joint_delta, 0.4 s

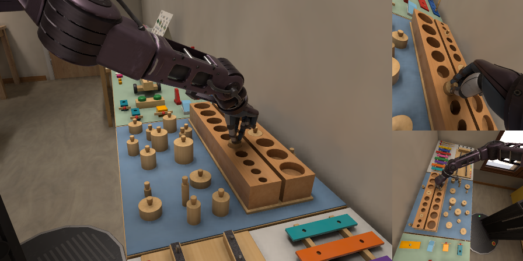R joints -13 63 -6 79 89 -32 -34, 393 -464 93, 3 2 -100, 98 17 3, 4, tips 12 30 105, 21 47 107, 5 46 105, -9 35 49, -18 34 45. Torso joints 758. Base. Camera -116 -827 423, 64 62 -45, 70 -72 -1

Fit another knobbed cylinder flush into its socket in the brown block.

R513483493480502499477496t502508498i498492497m500499500r500500500l500500500 B500500500
